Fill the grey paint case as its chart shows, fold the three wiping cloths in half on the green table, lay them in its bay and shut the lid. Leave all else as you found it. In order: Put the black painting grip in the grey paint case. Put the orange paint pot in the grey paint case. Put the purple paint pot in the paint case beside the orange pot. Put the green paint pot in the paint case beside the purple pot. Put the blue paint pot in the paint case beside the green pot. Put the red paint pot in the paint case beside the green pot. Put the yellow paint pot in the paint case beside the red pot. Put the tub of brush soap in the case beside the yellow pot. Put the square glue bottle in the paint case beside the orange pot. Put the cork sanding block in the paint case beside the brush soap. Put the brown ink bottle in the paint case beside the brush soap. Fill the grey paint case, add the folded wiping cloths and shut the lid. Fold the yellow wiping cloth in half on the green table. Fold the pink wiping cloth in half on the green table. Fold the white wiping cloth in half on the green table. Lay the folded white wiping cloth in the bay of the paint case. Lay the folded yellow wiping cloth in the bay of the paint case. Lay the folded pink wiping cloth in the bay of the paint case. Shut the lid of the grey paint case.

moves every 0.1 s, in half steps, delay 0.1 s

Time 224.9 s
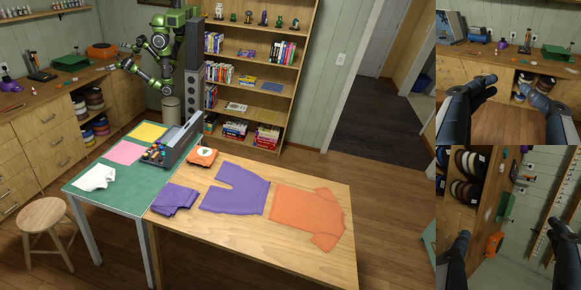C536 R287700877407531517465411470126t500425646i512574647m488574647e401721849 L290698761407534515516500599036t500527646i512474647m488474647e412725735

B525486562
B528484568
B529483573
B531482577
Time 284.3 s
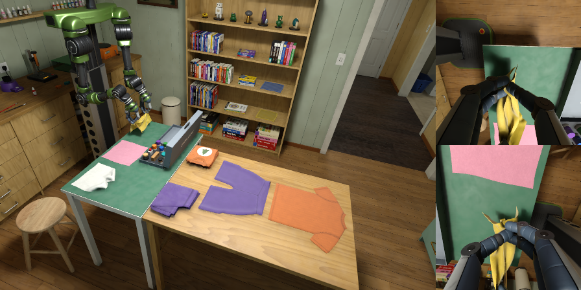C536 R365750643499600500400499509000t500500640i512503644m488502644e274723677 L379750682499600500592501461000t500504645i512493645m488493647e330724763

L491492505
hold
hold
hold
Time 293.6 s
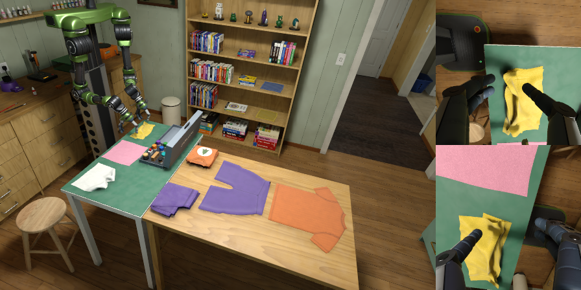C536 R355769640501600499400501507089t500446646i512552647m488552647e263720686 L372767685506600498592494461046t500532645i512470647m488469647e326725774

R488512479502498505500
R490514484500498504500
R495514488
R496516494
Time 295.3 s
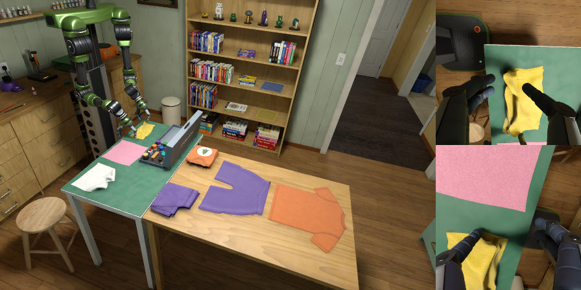C536 R353776635496600500400496506089t500446646i512552647m488552647e267721686 L372767685506600498592494461046t500532645i512470647m488469647e326725774

R502504501499500502500
hold
R507502499
R510502498
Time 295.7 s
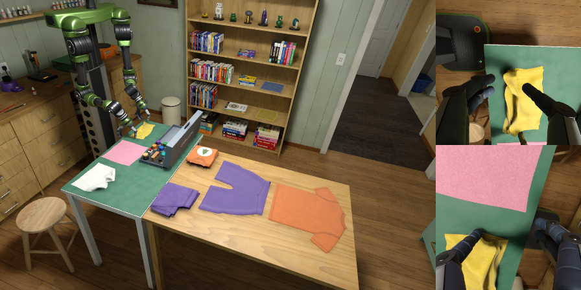C536 R353776635495600500400495506089t500447646i512552647m488552647e268721685 L372767685506600498592494461046t500532645i512470647m488469647e326725774

R512502497
R513502495t500497500
R515500496
R515500496
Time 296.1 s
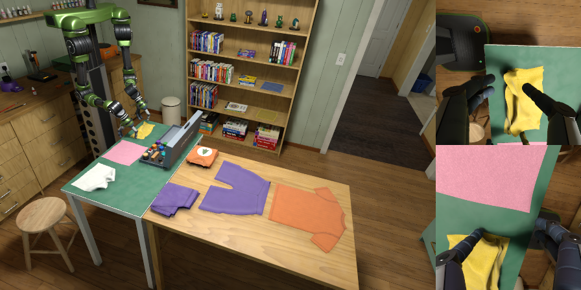C536 R355776635495600500400495506087t500448646i512552647m488552647e269722684 L372767685506600498592494461046t500532645i512470647m488469647e326725774

R515500496t500496500
R515502496t500497499
R512502497t500497499
R511502496t500497499
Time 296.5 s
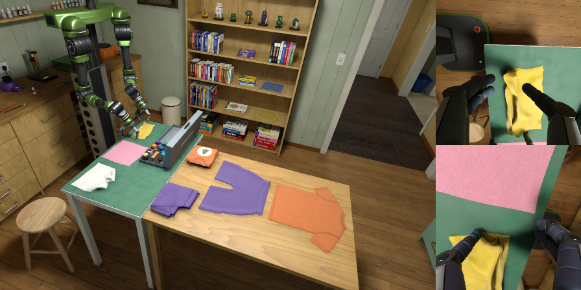C536 R358776634495600500400495506089t500446646i512552647m488552647e271722683 L372767685506600498592494461046t500532645i512470647m488469647e326725774

R507500499
hold
hold
Rt500499500
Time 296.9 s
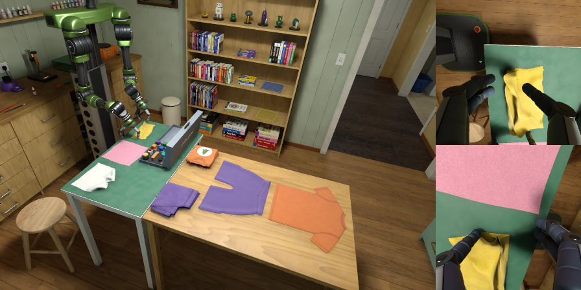C536 R359776634495600500400495506091t500445645i512552647m488552647e272723682 L372767685506600498592494461046t500532645i512470647m488469647e326725774

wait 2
R500496500t500500501
R499494502
R498490504
R498488508
R497488514t500501500
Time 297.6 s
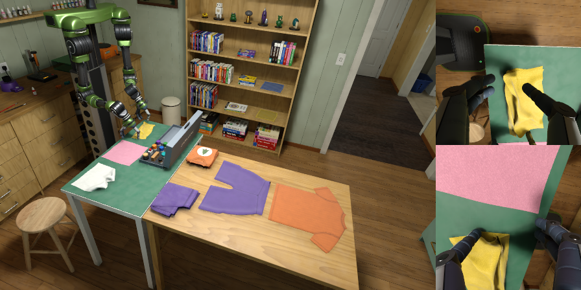C536 R359776634495600500400495506091t500445646i512552647m488552647e272723682 L372767685506600498592494461046t500532645i512470647m488469647e326725774

R497490521
R498492528
R497496530
R498498528
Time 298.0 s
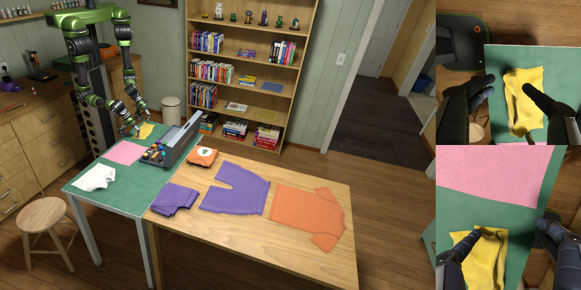C536 R359775636495600500400495506090t500445646i512552647m488552647e270722682 L372767685506600498592494461046t500532645i512470647m488469647e326725774

R498502523
R497504516
R497506510
R499508506
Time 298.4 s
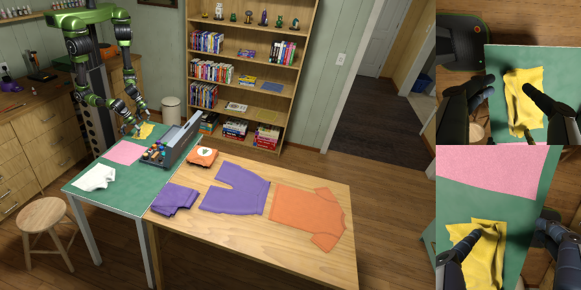C536 R358774639495600500400495506090t500445646i512552647m488552647e268722682 L372767685506600498592494461046t500532645i512470647m488469647e326725774

R499508502
R499506502
R497504501
R493502501
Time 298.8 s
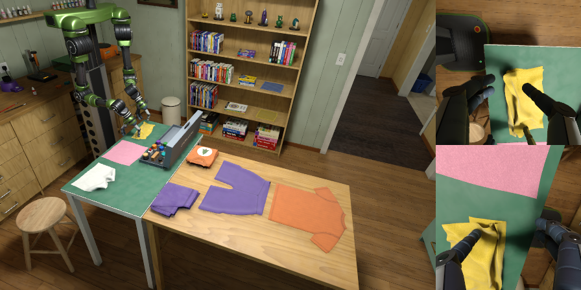C536 R358776640495600500400495506090t500445646i512552647m488552647e268722682 L372767685506600498592494461046t500532645i512470647m488469647e326725774

R488502503
R485502504t500501500
R483500503
R480500504t500502500
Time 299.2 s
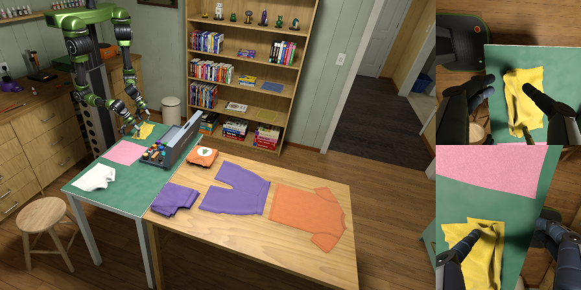C536 R357776640495600500400495506091t500444646i512552647m488552647e267722683 L372767685506600498592494461046t500532645i512470647m488469647e326725774

R479500503
R479500503t500502500
R479500503t500502500
R479500503
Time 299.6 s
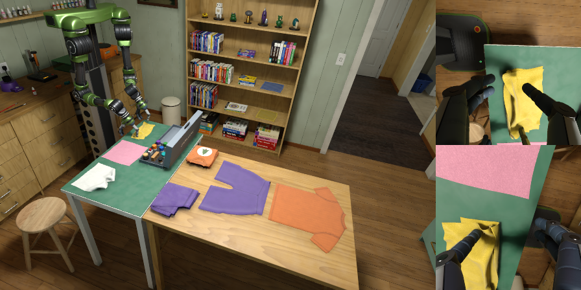C536 R355776641495600500400495506090t500445645i512552647m488552647e265721684 L372767685506600498592494461046t500532645i512470647m488469647e326725774

R479500503
R480500504
R481500502
R483500503
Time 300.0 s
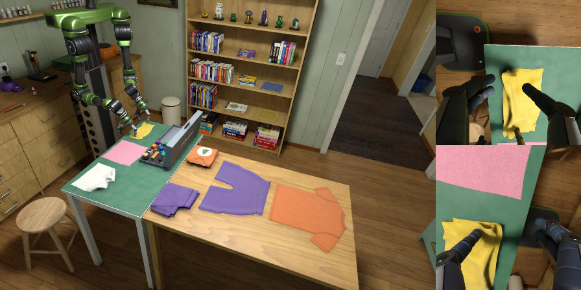C536 R352776641495600500400495506089t500446645i512552647m488552647e263720686 L372767685506600498592494461046t500532645i512470647m488469647e326725774

R486500502
hold
R493500501
hold
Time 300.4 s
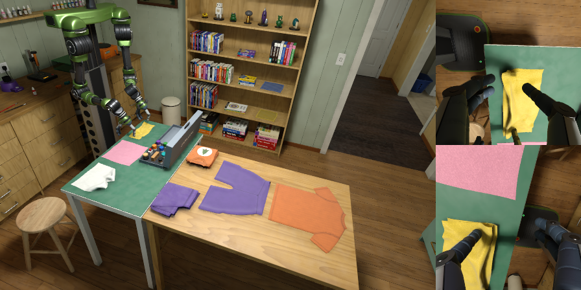C536 R349776641495600500400495506089t500446645i512552647m488552647e261719688 L372767685506600498592494461046t500532645i512470647m488469647e326725774

hold
hold
R499492502 L500496500
R499484502 L501494498
R499474502 L503492495
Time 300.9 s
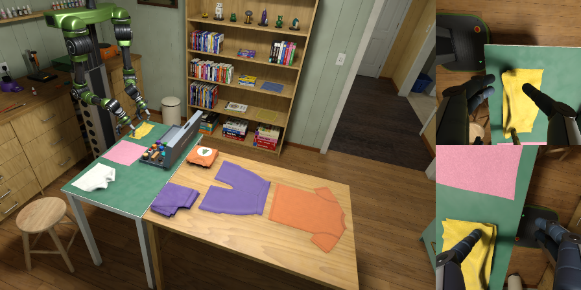C536 R349776641495600500400495506089t500446645i512552647m488552647e261719688 L372767685506600498592494461046t500532645i512470647m488469647e326725774

R500468500t500499500 L503490495
R500466500 L504490493
R500470500 L503490495
R499478502
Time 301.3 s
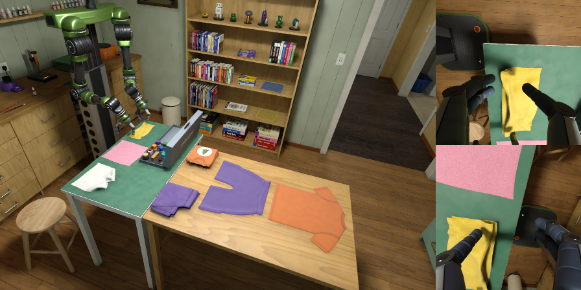C536 R349773641495600500400495506089t500446645i512552647m488552647e261719688 L372766684506600498592494461046t500532645i512470647m488469647e326725773

hold
hold
hold
hold
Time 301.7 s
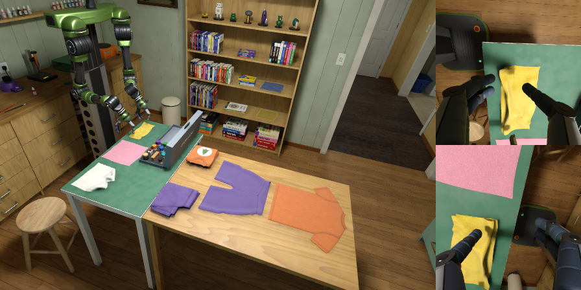C536 R349769641495600500400495506089t500446645i512552647m488552647e261719688 L373765683506600498592494461046t500532645i512470647m488469647e326725772

R515494487t500504500i500496500m500497500 L506498487500498500500t500504500i500496500m500496500
R531492473501500498500t500512500i500488500m500489500 L516496472499494502500t500509500i500490500m500491500
R554488453499502497500t500512500m500489500 L527494453501490503500
R567486439t500503500i500498500m500498500 L535494442500486504500
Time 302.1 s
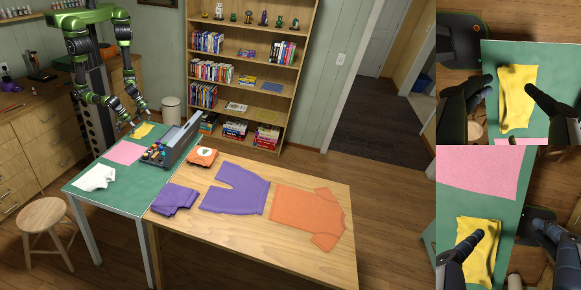C536 R352769639495600500400495506075t500453645i512545647m488546647e263720687 L374765681506600498592494462057t500538645i512464647m488464647e327725770

R579484430499502497500t500512499i500491499m500491499 L541494433500484504500
R583482425500502496500t500503500i500498500m500498500 L546492429500482504500
R587482422500504496500t500512499i500490499m500490499 L548492425500482504500
R589480423500504496500t500497500i500501500m500501500 L548490425500482504500
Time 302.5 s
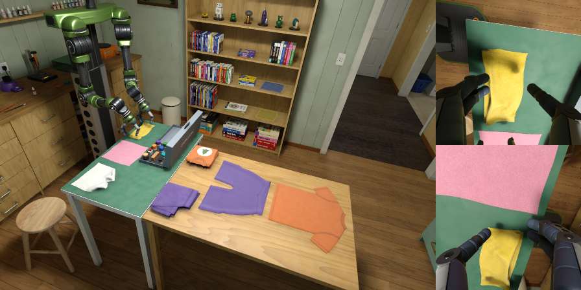C536 R364767628497600500400497507060t500462645i512539646m488540647e276724679 L380764671503600499595497470063t500541645i512460647m488461647e331723758

R586480424500504496500 L545490426501482503500
R582480429498502495500m500503500 L543492430501484503500
R573482438 L539492439501486503500
R561486448 L532492449501488503500
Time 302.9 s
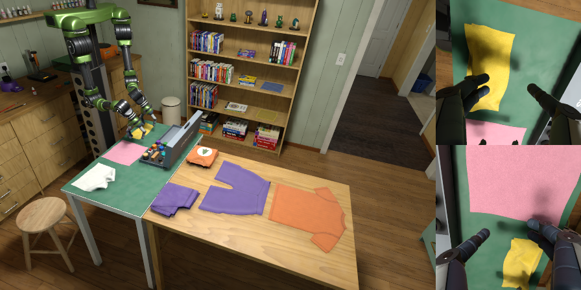C536 R377764617499600501400499509063t500460645i512539646m488540646e290725669 L387763659501600500598499479064t500541645i512460647m488461647e337719744

R541490467499502497500 L520494468
R522492482 L511496483
R507496495
hold
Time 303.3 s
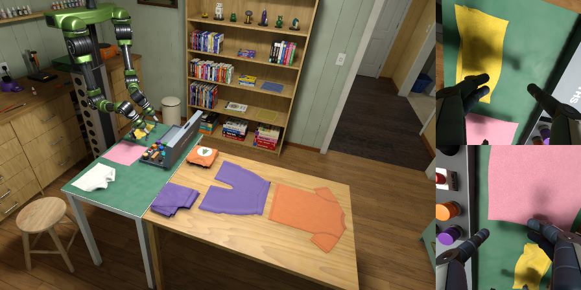C536 R384763611500600500400500509063t500459645i512540646m488540646e298724664 L391763654500600501599500483064t500541645i512460647m488461647e341715736

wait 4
R498498504
hold
hold
B500496496
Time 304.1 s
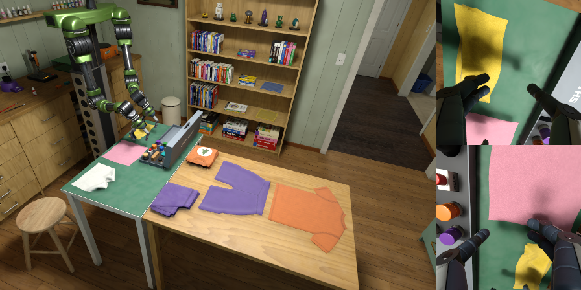C536 R384763611500600500400500510063t500459645i512540646m488540646e298724664 L391763653500600500599500483064t500541645i512460647m488461647e341715736

B499485486
B497470472
B495458461
B495452455
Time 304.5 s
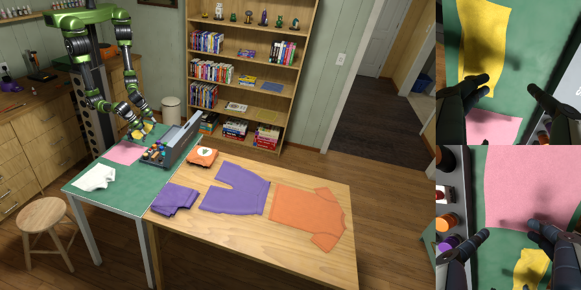C536 R378762604500600499401500513063t500459645i512540646m488540646e293724658 L387763646499600500598500480064t500541645i512460647m488461647e339715729

B495453456
B496461463
B497476477
hold
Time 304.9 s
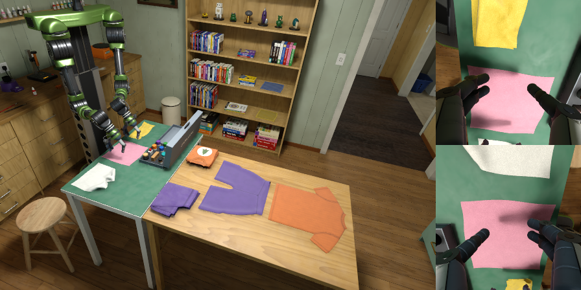C536 R352764575500600501403500525063t500459645i512540646m488540646e276724641 L366763616500600501595500468064t500541645i512460647m488461647e330715706

hold
R506496510
hold
hold
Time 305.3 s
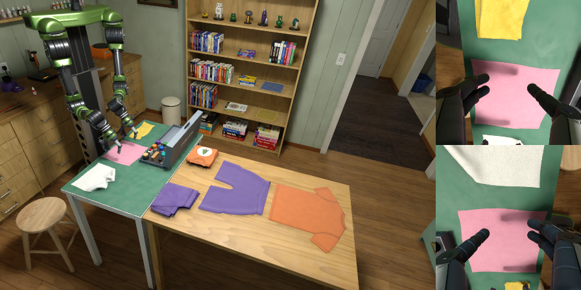C536 R349763574500600500404500527063t500459645i512540646m488540646e274724640 L364763615500600500594500467064t500541645i512460647m488461647e329715705

hold
hold
hold
hold
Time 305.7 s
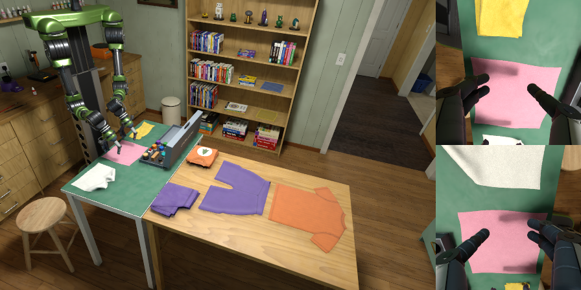C536 R349763573500600500404500527063t500459645i512540646m488540646e274724640 L363763614500600501594500466064t500541645i512460647m488461647e329715704

hold
hold
hold
R505504498 L505504498
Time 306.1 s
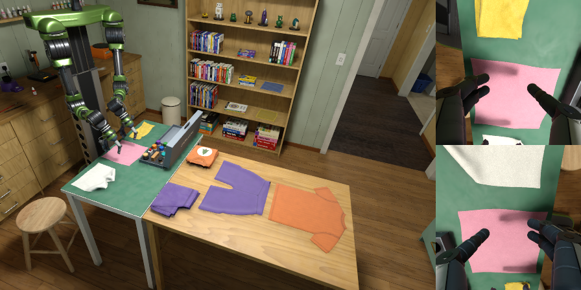C536 R350763574500600500404500527063t500459645i512540646m488540646e274724640 L364763614500600500594500467064t500541645i512460647m488461647e329715704

R512508497 L514508498
R523514494500502500500 L527514495
R529518492 L532520493
R535522488 L538524490
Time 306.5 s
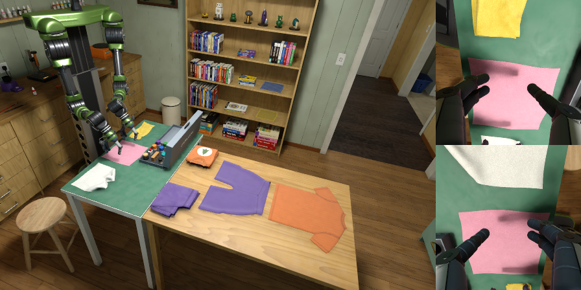C536 R350764573500600500404500527063t500459645i512540646m488540646e275724639 L365764614500600500594500467064t500541645i512460647m488461647e329715703

R537524487499502502500 L541526489499500502500
R537526487 L541526489
R537526487499504502500 L541524489
R534526490 L537526492
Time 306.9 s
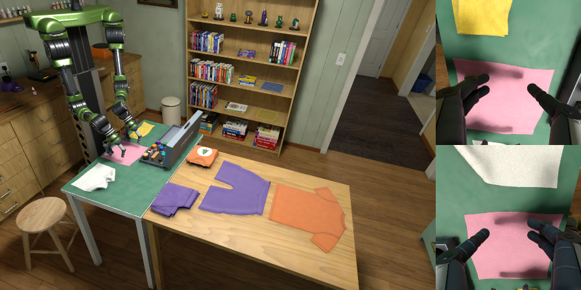C536 R356768571499600500404499528063t500459645i512540646m488540646e279723636 L371768611499600500594501466064t500541645i512460647m488461647e332713701

R530524493 L533526492
R523524494 L523526494
R515524496 L517524497
R508522497 L509522500
